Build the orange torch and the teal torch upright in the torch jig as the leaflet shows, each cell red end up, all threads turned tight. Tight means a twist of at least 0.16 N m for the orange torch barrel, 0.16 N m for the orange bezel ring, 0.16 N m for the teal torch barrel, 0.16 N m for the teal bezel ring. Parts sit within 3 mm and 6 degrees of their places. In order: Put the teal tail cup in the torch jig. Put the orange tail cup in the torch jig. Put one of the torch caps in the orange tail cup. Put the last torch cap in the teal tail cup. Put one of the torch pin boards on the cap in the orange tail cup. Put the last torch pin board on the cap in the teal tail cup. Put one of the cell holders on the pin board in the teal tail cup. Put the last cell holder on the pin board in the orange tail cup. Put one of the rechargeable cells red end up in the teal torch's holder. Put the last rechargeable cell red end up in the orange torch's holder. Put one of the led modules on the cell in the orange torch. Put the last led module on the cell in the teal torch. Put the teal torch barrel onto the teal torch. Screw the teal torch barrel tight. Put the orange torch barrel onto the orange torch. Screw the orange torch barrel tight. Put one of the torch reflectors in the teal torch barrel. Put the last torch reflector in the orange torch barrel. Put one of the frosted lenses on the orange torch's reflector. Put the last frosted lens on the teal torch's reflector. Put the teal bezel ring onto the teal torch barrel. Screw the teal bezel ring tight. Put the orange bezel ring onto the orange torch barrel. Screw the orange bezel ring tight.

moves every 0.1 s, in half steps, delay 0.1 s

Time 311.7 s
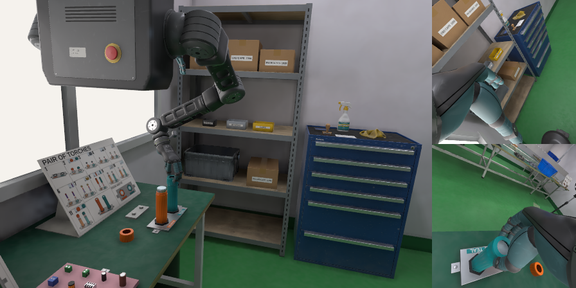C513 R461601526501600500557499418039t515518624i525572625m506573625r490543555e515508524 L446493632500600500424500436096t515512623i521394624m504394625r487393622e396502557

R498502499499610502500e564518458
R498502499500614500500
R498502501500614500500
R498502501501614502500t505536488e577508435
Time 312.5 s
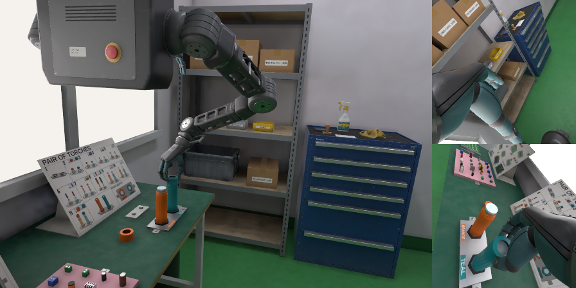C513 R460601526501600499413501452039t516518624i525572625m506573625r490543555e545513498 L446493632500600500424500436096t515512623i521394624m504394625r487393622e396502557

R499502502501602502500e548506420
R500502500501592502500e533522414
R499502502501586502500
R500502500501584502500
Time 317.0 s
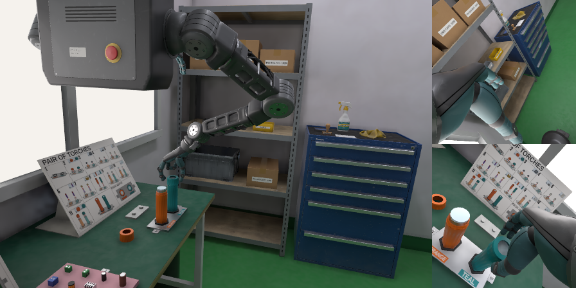C513 R460602526501600500400501496059t515510624i524584625m506584625r490540566e551513490 L446493632500600500424500436096t515512623i521394624m504394625r487393622e396502557

R501498498498396501500
R498498499498394501500e440500576
R498500499498392499500
R500500500501392498500
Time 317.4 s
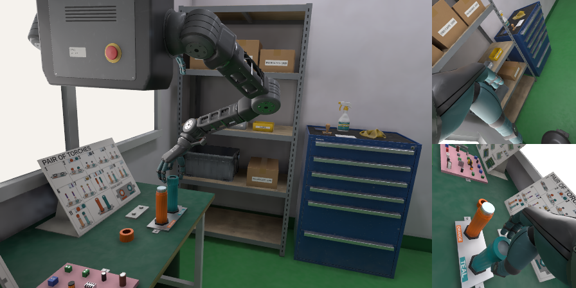C513 R461602526500600500428500430059t515510624i524584625m506584625r490540566e540513504 L446493632500600500424500436096t515512623i521394624m504394625r487393622e396502557

R500500500501392498500e426492570
R502498501499392498500
R501498502499392498500
R502500501501392498500e429484550
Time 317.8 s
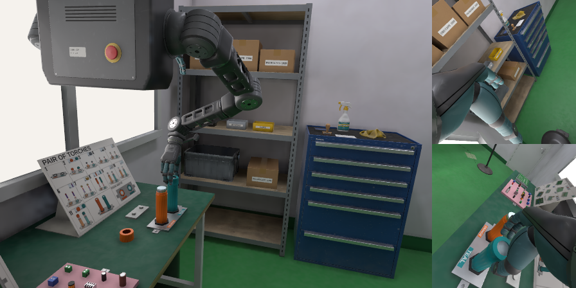C513 R461602526500600500496500400059t515510624i524584625m506584625r490540566e525511517 L446493632500600500424500436096t515512623i521394624m504394625r487393622e396502557

R502500501501390498500
R501498502501392498500
R499498502501422498500
R500500500501464498500
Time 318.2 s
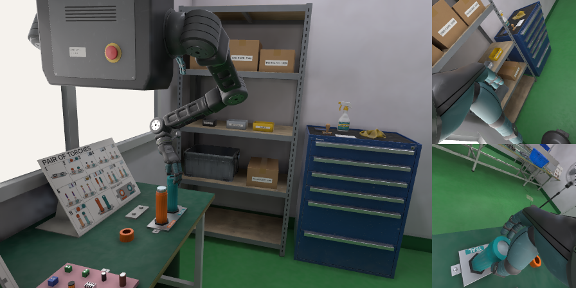C513 R461602526500600500559500420059t515510624i524584625m506584625r490540566e516508523 L446493632500600500424500436096t515512623i521394624m504394625r487393622e396502557

hold
hold
Rt500503500i500497500m501498500
R500500500500502500500t500506500i500495500m501495500
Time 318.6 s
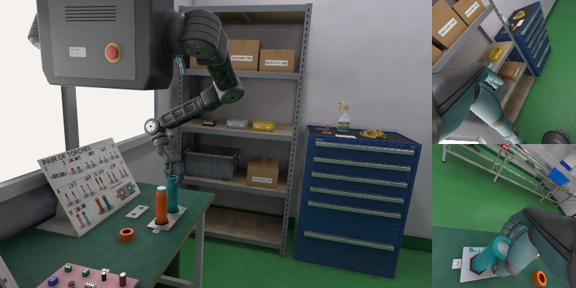C513 R461602526500600500571500430058t515510624i524583625m506583625r490540566e513508524 L446493632500600500424500436096t515512623i521394624m504394625r487393622e396502557

Ri500495500
R500500500500504500500t500505500i500495500m500495500
Rt500504500i500495500m500495500
Ri500495500m500495500
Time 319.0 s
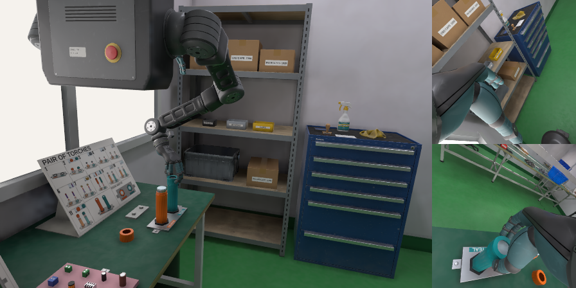C513 R461602526500600500570500429046t515516624i524577625m507577625r490540566e514508524 L446493632500600500424500436096t515512623i521394624m504394625r487393622e396502557

R500500500500502500500t500498500i500495500m500495500
Ri500501500m500495500
R500500500500502500500t500513499i499496500m499496499r500500499
R500500500500506500500t502529494i499489498m499491497r500500497
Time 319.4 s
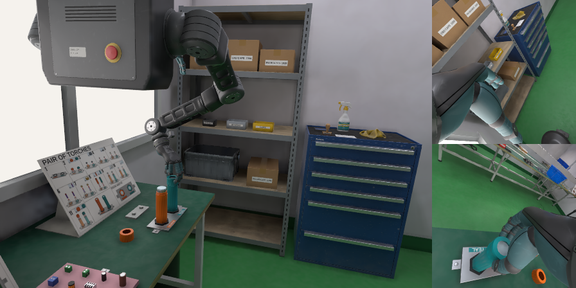C513 R461602526500600500569500428044t515515624i524575625m507573625r490540566e514508524 L446493632500600500424500436096t515512623i521394624m504394625r487393622e396502557

R500500500500520500500t503538489i498483496m499486495
R500500500500542500500t504534489m500484494r500500497e517506490
R501500498500572500500t504535489i498480495m500481494r500500497
R499500498499596502500
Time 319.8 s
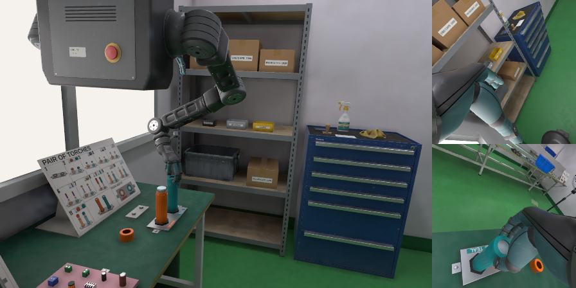C513 R461602526501600500546500411040t515519624i524574625m506574625r490540562e518509522 L446493632500600500424500436096t515512623i521394624m504394625r487393622e396502557

R501500498499608502500r500500497e567516457
R498500499499610502500
R498500499500612500500r500501497
R498500499499612502500e575508434
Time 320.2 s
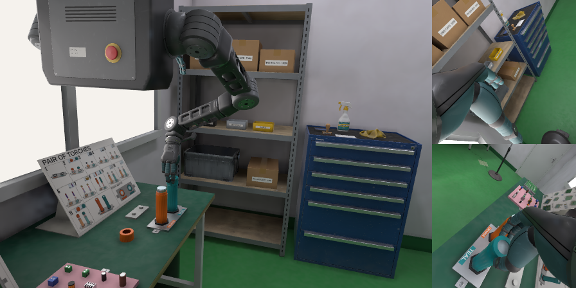C513 R461602526501600500480500402040t515519624i525573625m506574625r490540559e528512515 L446493632500600500424500436096t515512623i521394624m504394625r487393622e396502557

R498500499499612502500
R498500501501612502500t504536488r500501498
R498502499501610502500e566498423
R498500499501608502500
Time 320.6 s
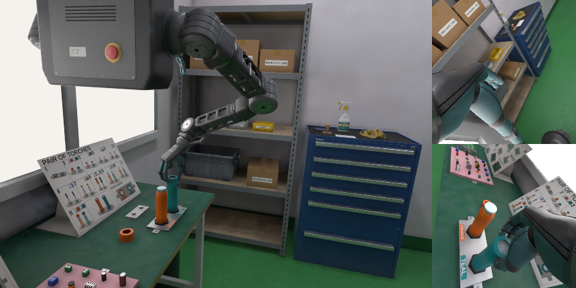C513 R461602526501600500411500455040t515519624i525573625m506574625r490542556e546513497 L446493632500600500424500436096t515512623i521394624m504394625r487393622e396502557

R498500501499598502500
R498500499501588502500e532508432
R498500499502580501500
R496500499502578501500
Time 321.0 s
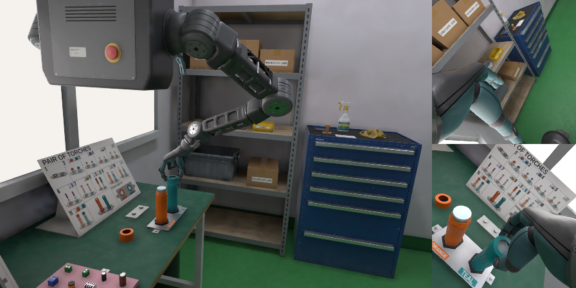C513 R461602527500600499401500511040t515519624i525573625m506574625r490542556e552513487 L446493632500600500424500436096t515512623i521394624m504394625r487393622e396502557

R496500501501578502500
R498502499501582502500
R498502499500590500500
R499502502500598500500
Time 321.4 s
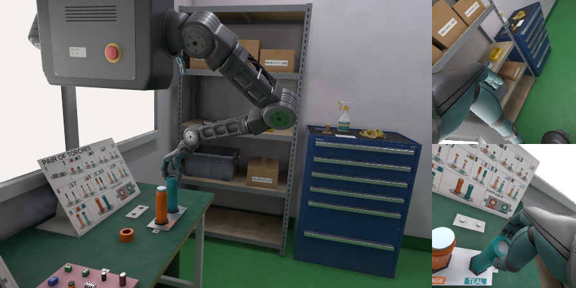C513 R460602527500600499428501569040t515519624i525573625m506574625r490542556e551524465 L446493632500600500424500436096t515512623i521394624m504394625r487393622e396502557

R499502502502604499500t505536488i497481495r500501500
R501502502502610499500
R499502502502612499500e395574430
R499500502502612499500
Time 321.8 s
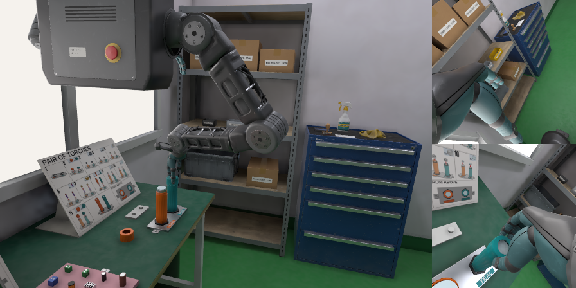C513 R461602527499600499486501599040t516519624i524573625m506573625r490543556e540536451 L446493632500600500424500436096t515512623i521394624m504394625r487393622e396502557

R502500501501612498500e371562465
R502502501501614498500
R502502501501614498500e358542494
R499500498501602498500
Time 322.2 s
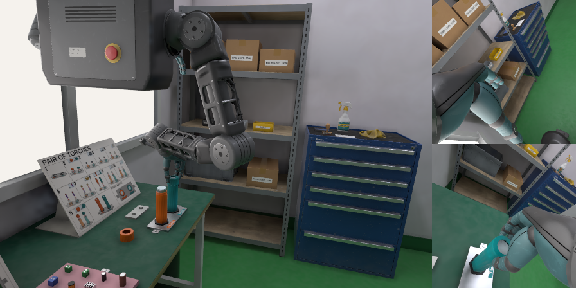C513 R461602527499600501568501573040t516519624i524573625m506573625r490543556e508550442 L446493632500600500424500436096t515512623i521394624m504394625r487393622e396502557

R499500498499564498500
hold
R502500501499504498500
hold
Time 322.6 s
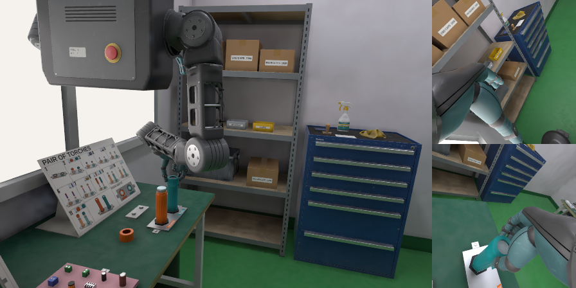C513 R461602527499600500586500551040t516519624i524573625m506573625r490543556e497552443 L446493632500600500424500436096t515512623i521394624m504394625r487393622e396502557

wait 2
Rt502522495i498488498m500489497
R500500500500498500500t500504500i500498500m500498500
Rt500498500i500502500m500502500
R500502500500498500500t500497500i500504500m500504500
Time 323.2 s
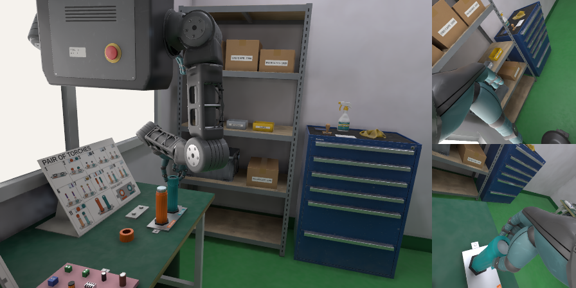C513 R461602527500600500586500552042t516517625i524574626m506574626r490543556e497552443 L446493632500600500424500436096t515512623i521394624m504394625r487393622e396502557

Rt500493500i500508500m500508500r500499501
R500500500500492500500t500491500i500509500m500510500r500499505
R499500502500458500500t499494500i499506500m500506500r500499505
R499500502500420500500t499499500i499502500r500499505e601480498
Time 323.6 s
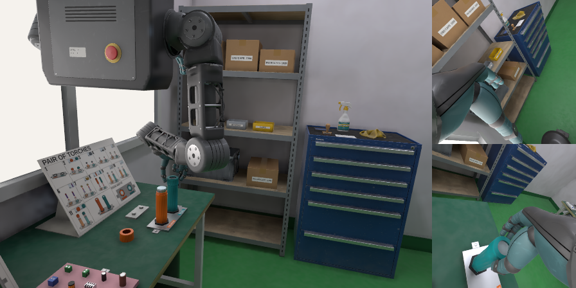C513 R461602527500600500583500556059t516509625i524583626m506583626r490542559e501551442 L446493632500600500424500436096t515512623i521394624m504394625r487393622e396502557

R500500500502400501500r500499505
R500498500502394501500r500499504e633456514
R496500499500392500500r500499503
R498500499500392500500
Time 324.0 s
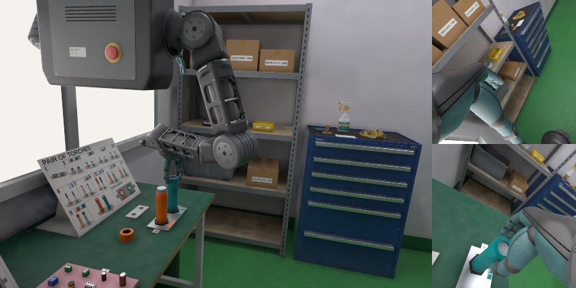C513 R461602527500600500536500593059t515509625i524584626m506584626r490541564e521546443 L446493632500600500424500436096t515512623i521394624m504394625r487393622e396502557

R498498499499392502500e612432553
R498498499499392502500
R500498500499394502500
R498500499499396502500
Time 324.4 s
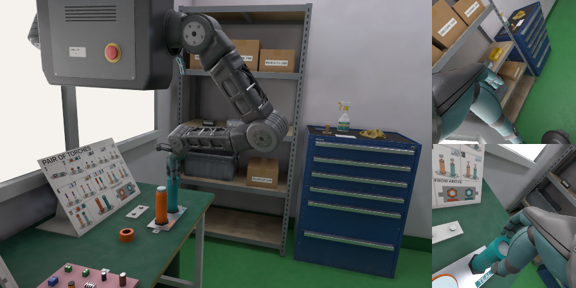C513 R460602527501600500453500588059t515510625i523584626m506584626r490540566e546530458 L446493632500600500424500435096t515512623i521394624m504394625r487393622e396502557

R498498499499402502500
R500498500499410502500
R502498501498414501500
R502498501498418501500
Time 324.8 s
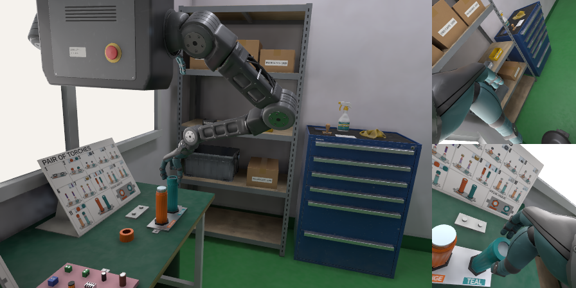C513 R460602526500600501408500540059t515510625i523584626m506584626r490540566e553517478 L446493632500600500424500435096t515512623i521394624m504394625r487393622e396502557

R499498502498420501500e487456594
R498500499498414499500
R500500500498404499500
R499498498498396499500
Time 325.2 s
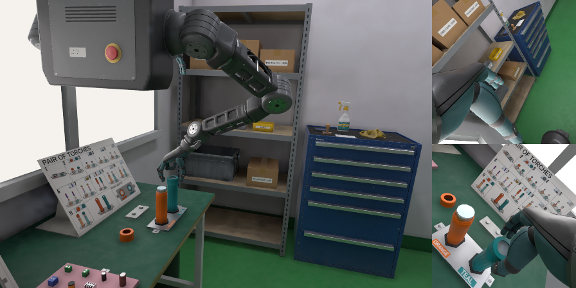C513 R461602526501600500401501490059t515510625i523584626m506584626r490540566e551511492 L446493632500600500424500436096t515512623i521394624m504394625r487393622e396502557

R499498498499394502500
R498500499498392499500e433500574
R500500500498392499500
R499498502499390498500
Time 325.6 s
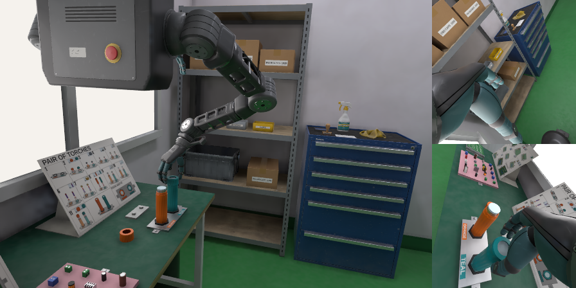C513 R461602526500600500441500419059t515510625i523584626m506584626r490540566e536511509 L446493632500600500424500436096t515512623i521394624m504394625r487393622e396502557

R502498501501392498500e423490563
R502500501501392498500
R502500501501392498500
R500500500499392498500e429482544
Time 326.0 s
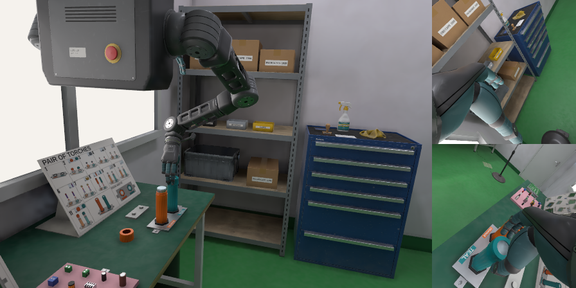C513 R461602526500600500504500400059t515510625i523584626m506584626r490540566e525510518 L446493632500600500424500436096t515512623i521394624m504394625r487393622e396502557

R500500500499392498500
R501498502501418498500
R500498500501460498500
hold
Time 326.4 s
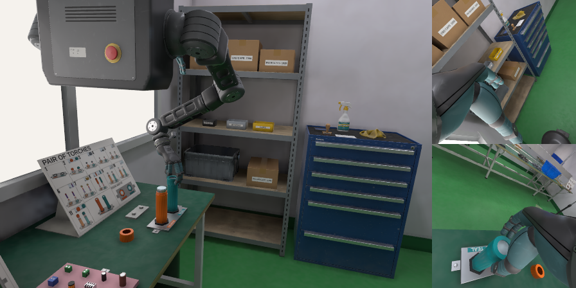C513 R461602526500600500568500427059t515510625i523584626m506584626r490540566e513506525 L446493632500600500424500436096t515512623i521394624m504394625r487393622e396502557

hold
Rm500498500
Rt500504500i500496500m500495500
R500500500500502500500m500494500
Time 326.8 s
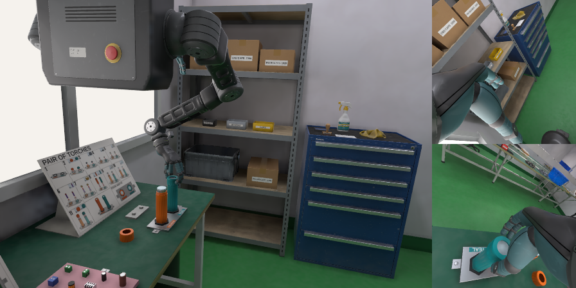C513 R461602526501600500571500430057t515510625i523583626m506582626r490540566e513506525 L446493632500600500424500436096t515512623i521394624m504394625r487393622e396502557

Rt500504500i500496500m500494500
R500502500500502500500t500504500i500495500m500494500
R500500500500502500500t500504500i500495500m500494500
R500500500500502500500t500504500i500494500m500494500
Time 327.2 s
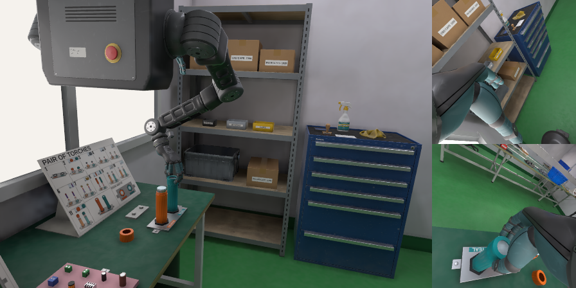C513 R461602526501600500570500429047t515515625i523578626m506575626r490540566e513506525 L446493632500600500424500436096t515512623i521394624m504394625r487393622e396502557

R500500500500502500500t500499500i500494500m500499500
R500500500500502500500i500494500m500500499
R500500500500502500500t500507499i500497499m500495498
R500500500500506500500t502523496i499492498m500489497r500500498
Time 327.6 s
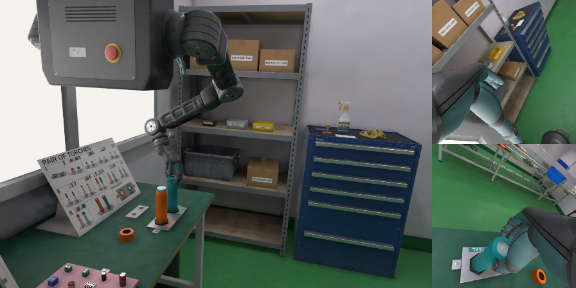C513 R461602526501600500569500428044t515514625i524572626m506573625r490540566e513506525 L446493632500600500424500436096t515512623i521394624m504394625r487393622e396502557

R500500500500522500500t503535491i498486496m499484495r500500497
R500500500500542500500t504537489i498483496m499482494
R500500500500570500500t504537489i498481495m499480493r500500497e537510480
R498500499499596502500r500500497
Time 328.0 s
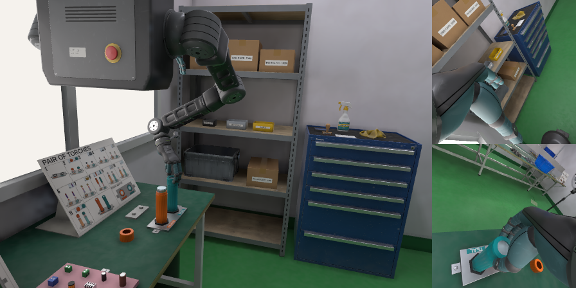C513 R461602526501600500546499411040t515517624i524572626m506572625r490540562e517508522 L446493632500600500424500436096t515512623i521394624m504394625r487393622e396502557

R498500499500608500500
R499500498500612500500r500501497e575512451
R498500499502612501500
R499500502501612502500
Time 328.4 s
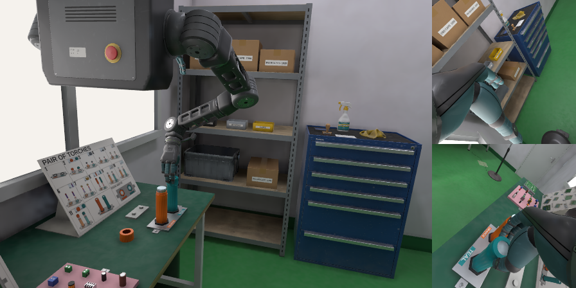C513 R461602526501600500479500402040t515517625i524571625m506572625r490541559e527511516 L446493632500600500424500436096t515512623i521394624m504394625r487393622e396502557

R498500499499610502500t504537488r500501498e576504430
R498500499499610502500
R498500501502610501500
R500500500502610501500r500501499e558492427
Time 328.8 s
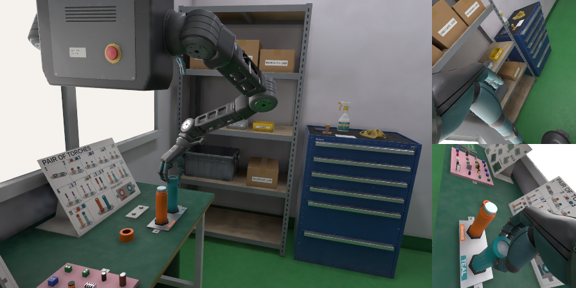C513 R460602526501600499416500446039t515517624i524571625m506572625r490542557e543512502 L446493632500600500424500436096t515512623i521394624m504394625r487393622e396502557

R498500499501598502500e546502428
R498500501501586502500e532522420
R498500499501580502500
R498500499502580501500
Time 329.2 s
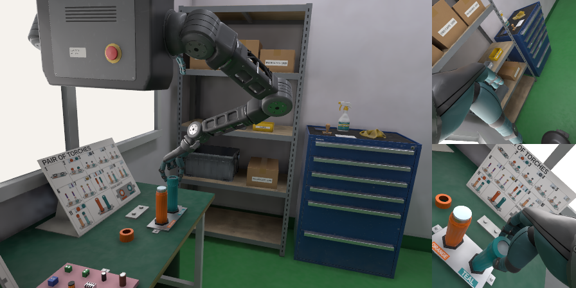C513 R460602527500600499402500518039t515517624i524571625m506572625r490543556e553515483 L446493632500600500424500436096t515512623i521394624m504394625r487393622e396502557

R498500499502578501500
R496500501502582501500
R498500501502588501500
R499500502502596501500
